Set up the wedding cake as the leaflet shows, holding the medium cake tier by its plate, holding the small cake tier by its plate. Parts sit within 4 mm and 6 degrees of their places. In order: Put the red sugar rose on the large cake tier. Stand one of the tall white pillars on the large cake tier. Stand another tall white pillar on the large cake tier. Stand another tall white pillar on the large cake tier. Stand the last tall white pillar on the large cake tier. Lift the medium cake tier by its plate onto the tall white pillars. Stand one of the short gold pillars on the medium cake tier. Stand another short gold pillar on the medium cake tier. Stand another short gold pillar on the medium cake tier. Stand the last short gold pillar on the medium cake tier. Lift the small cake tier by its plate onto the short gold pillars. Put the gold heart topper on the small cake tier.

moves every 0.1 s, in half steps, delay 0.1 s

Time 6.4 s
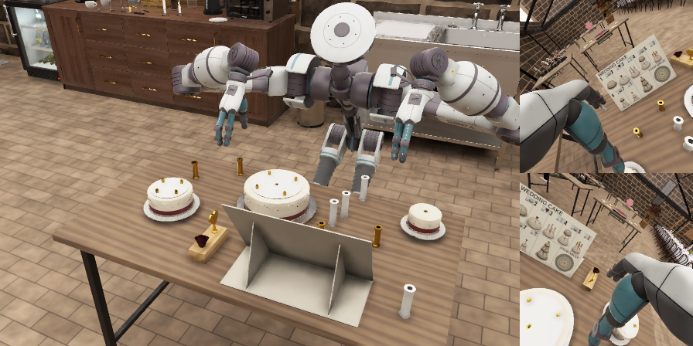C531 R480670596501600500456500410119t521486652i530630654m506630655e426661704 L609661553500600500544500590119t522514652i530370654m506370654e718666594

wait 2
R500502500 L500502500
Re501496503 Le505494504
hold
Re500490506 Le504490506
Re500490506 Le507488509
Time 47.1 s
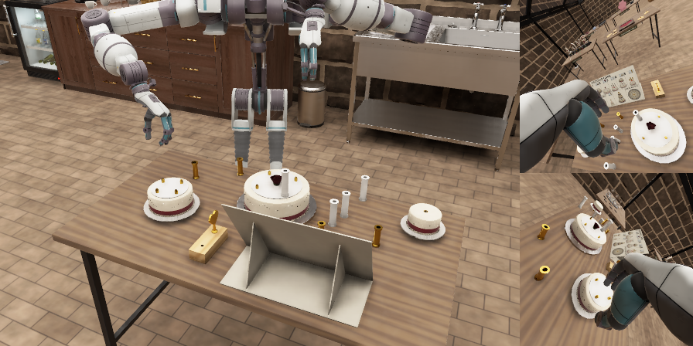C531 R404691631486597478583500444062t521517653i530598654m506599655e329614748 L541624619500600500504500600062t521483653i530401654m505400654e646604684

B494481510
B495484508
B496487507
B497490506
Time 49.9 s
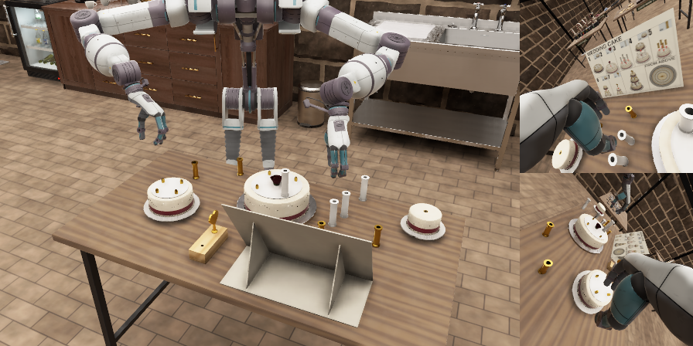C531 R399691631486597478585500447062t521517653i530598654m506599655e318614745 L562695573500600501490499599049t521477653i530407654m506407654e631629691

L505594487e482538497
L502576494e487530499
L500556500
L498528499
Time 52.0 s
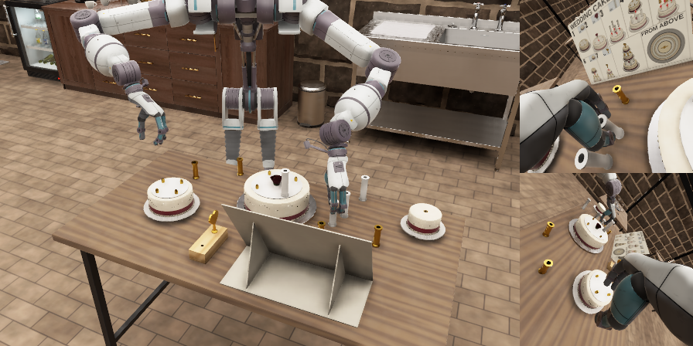C531 R399691631487597478585500447062t521517653i530598654m506599655e318614745 L564729572500600500488500599027t522467653i530418654m506421654e624644691

Lt500496500i500504500m500505500
Lt500496500i500504500m500505500
Lt500496500i500504500m500505500
L500496500t499501500i500504500m500501500
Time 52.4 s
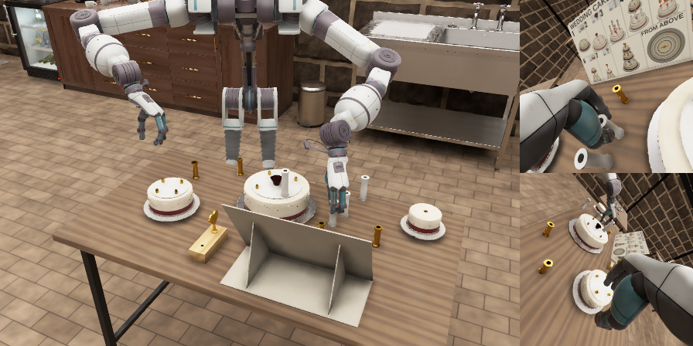C531 R399691631487597478585500447062t521517653i530598654m506599655e318614745 L564729572500600500488500599018t522463653i530423654m506426655e624644691

L499480502t500498500i500501500m500501500e504486500
L497460503t500493498i500503499m500502499e511478500
L489436511500502500500t501488497i500504498m500503498e518470503
L477428525500506500500t501491498i500504499e522470509
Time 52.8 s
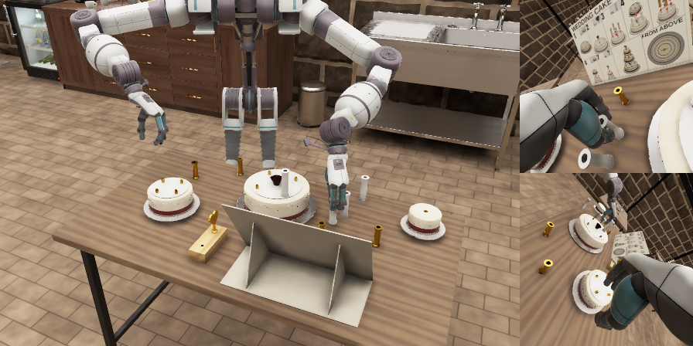C531 R399691631487597478585500447062t521517653i530598654m506599655e318614745 L564724572500600500488500599016t522462653i530424655m506428655e625642691

L465420537500508500500t501492498i499505499m500503499e525468513
L453424550500510500500t501492498i499506498m500504499
L443440563502510501500t501491498i499507498
L440444566502510501500t501489497i500508497
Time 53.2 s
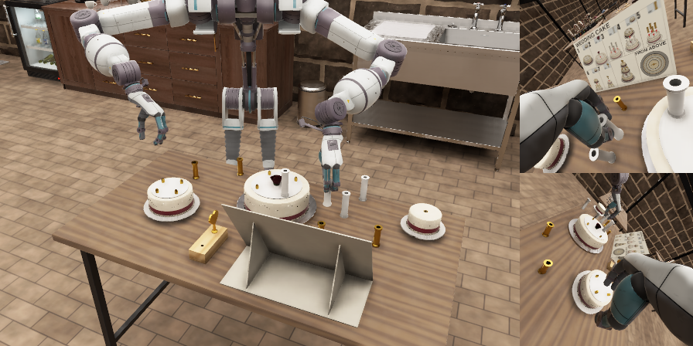C531 R399691631487597478585500447062t521517653i530598654m506599655e318614745 L557709579500600499493501600013t522460653i530424655m505428654e630636693

L437446567502510501500
L439448568502512501500
L440454566502510501500e507484503
L445466559502508501500e503488499
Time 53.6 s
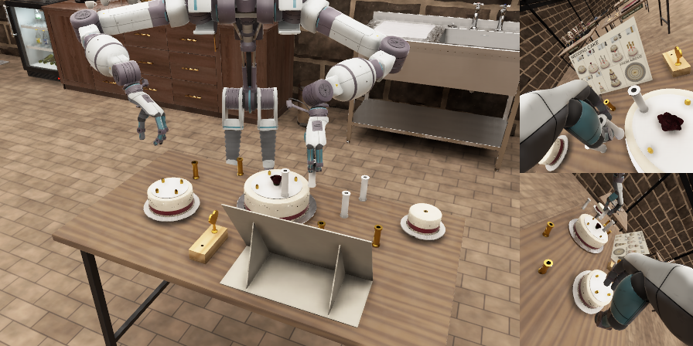C531 R399691631487597478585500447062t521517653i530598654m506599655e318614745 L545698593500600499501501600013t521460653i530425654m505429654e633634696

L458490543e499498497
L474512526
L489514511502502501500t502491498i499506499m501503499
Lt501493498i499505499
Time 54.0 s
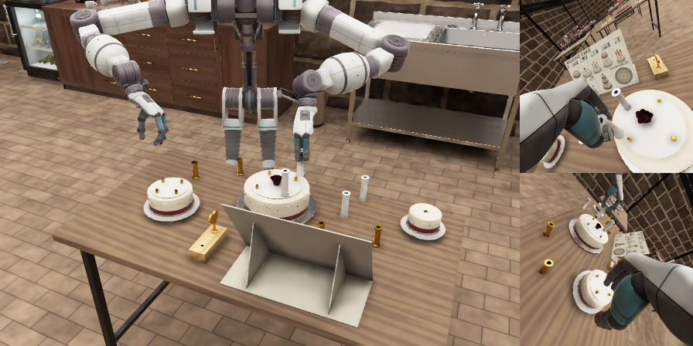C531 R399691631487597478585500447062t521517653i530598654m506599655e318614745 L537695603500600500504500600013t521460653i530425654m505429654e633633696

L500500500
Lm500503499
hold
hold
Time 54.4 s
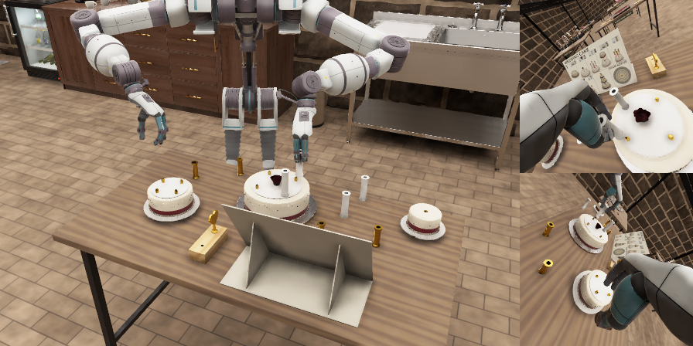C531 R399691631486597478585500447062t521517653i530598654m506599655e318614745 L536696603500600500505500600013t522460653i530424655m506429655e633633696

L499500502
L496502505
L495506507
L492506508
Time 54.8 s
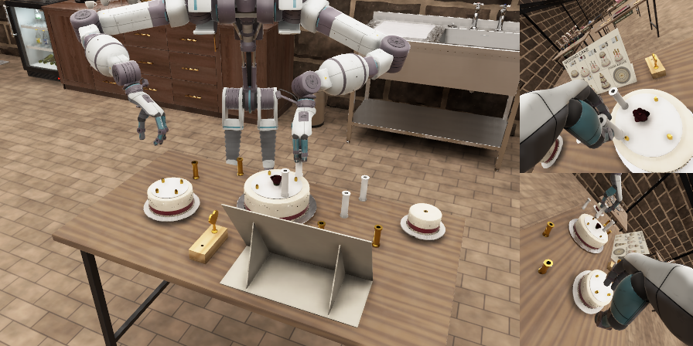C531 R399691631487597478585500447062t521517653i530598654m506599655e318614745 L535696604500600500505500600013t522460653i530424655m505429655e633633696

L492506508
L492504508
L492506508
L492506508
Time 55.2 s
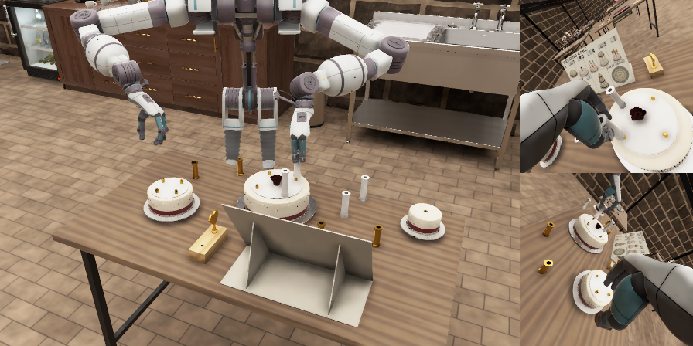C531 R399691631487597478585500447062t521517653i530598654m506599655e318614745 L534697605500600500505500600013t522460653i530424655m505429655e632634696

L495508507
L496508505
L498510504
L499510502
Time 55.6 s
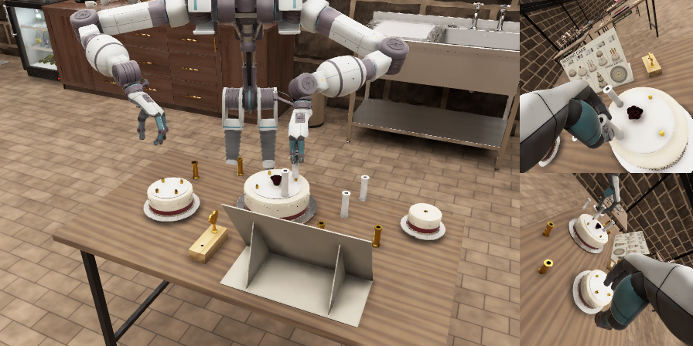C531 R399691631487597478585500447062t521517653i530598654m506599655e318614745 L533699607500600500505500600013t522460653i530424655m505429655e632635696

L500510500
L500510500
L500512500
L500512500
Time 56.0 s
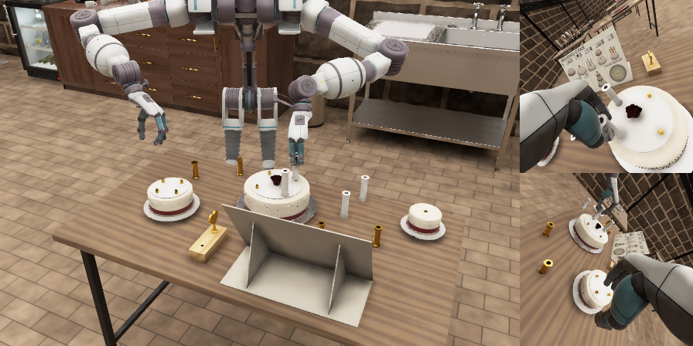C531 R399691631487597478585500447062t521517653i530598654m506599655e318614745 L533701607500600500505500600013t522460653i530424655m505429655e632636696

L500510500
L500510500
L500512500
L500512500
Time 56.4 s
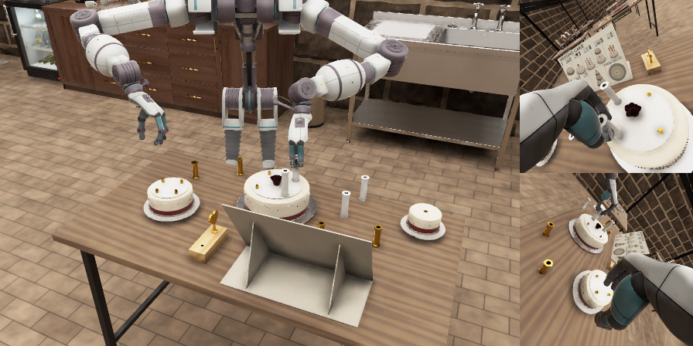C531 R399691631487597478585500447062t521517653i530598654m506599655e318614745 L533704607500600500505500600013t522461653i530424655m505429655e632637696

L500500500t501491498i500506498
hold
hold
Li500506498
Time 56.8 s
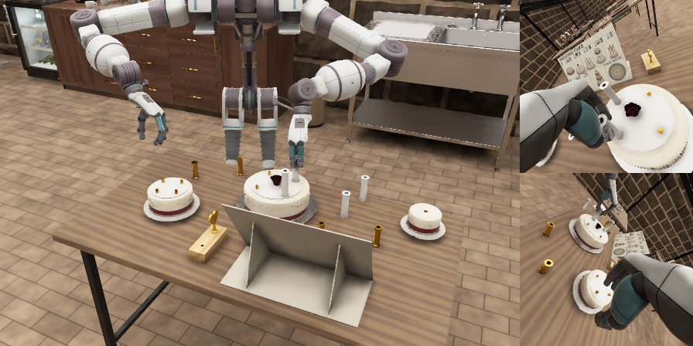C531 R399691631487597478585500447062t521517653i530598654m506599655e318614745 L533704607500600500505500600013t521461653i530425654m505429654e631638696

hold
hold
Lt501493498i499505498
L500500500t501497500i500502500m500501500
Lt500501500i500499500m500499500
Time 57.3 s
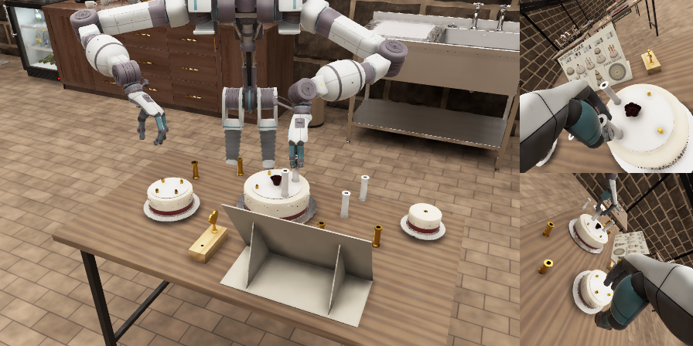C531 R399691631487597478585500447062t521517653i530598654m506599655e318614745 L533704607500600500505500600013t521461653i530425654m505429654e631638696

hold
Lt500501500i500499500m500499500
Li500499500m500499500
Lt500503500i500497500m500497500
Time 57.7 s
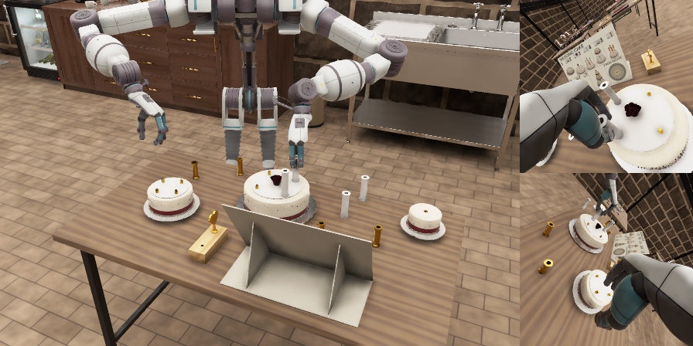C531 R399691631487597478585500447062t521517653i530598654m506599655e318614745 L533704607500600500505500600016t521462653i530423655m505428655e631638696

Lt500507500i500493500m500491500
Lt500509500i500490500m500484500
Lt500511500i500489500m500485500
Lt500511500i500489500m501487500
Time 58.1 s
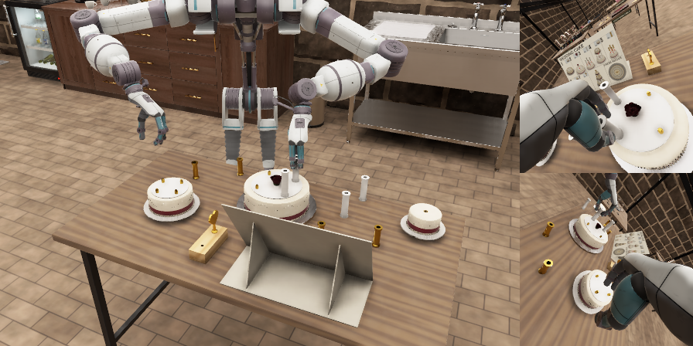C531 R399691631487597478585500447062t521517653i530598654m506599655e318614745 L533704607500600500505500600029t521468653i530417655m505420655e631638696

Lt500507500i500494500
Lt500503500
Lm500499500
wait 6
L500498500
L500488500
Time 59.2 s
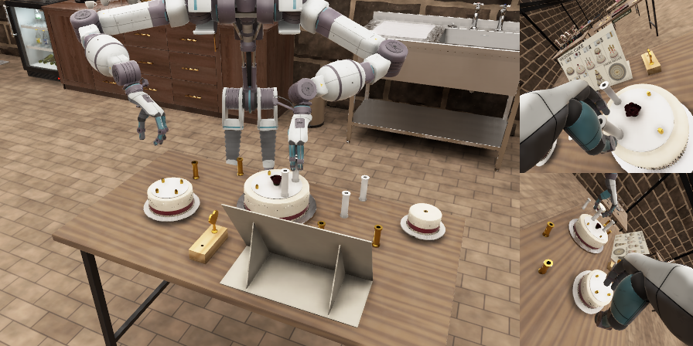C531 R399691631487597478585500447062t521517653i530598654m506599655e318614745 L533704607500600500505500600050t521478653i530407655m506407655e631638696

L500474500
L503462499
L505454498
L525448487500496500500
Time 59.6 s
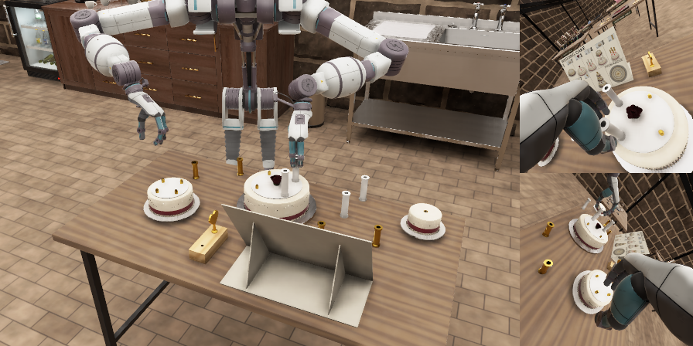C531 R399691631487597478585500447062t521517653i530598654m506599655e318614745 L533699607500600500505500600050t521478653i530407655m506407655e632636696

L548450474500492500500
L571482465500488500500e521476517
L587520458500486500500e519486521
L590546455500484500500e515498521
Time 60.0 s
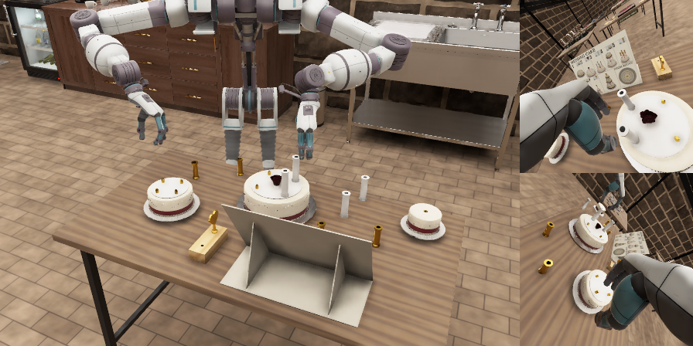C531 R398691631487597478585500447062t521517653i530598654m506599655e318614745 L542691602500600500500500600050t521478653i530407655m506407655e635631698

L590554455500484500500
L586554455498486499500
L584556459498486499500
L579554461498486499500
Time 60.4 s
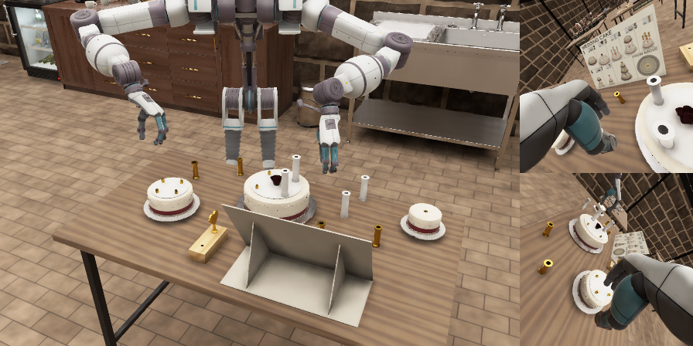C531 R399691631487597478585500447062t521517653i530598654m506599655e318614745 L558699594500600500491500600050t521478653i530407655m506407655e638632702

L571554465498486499500
L550548473e496510498
L530540484498496499500e496506498
L514522493
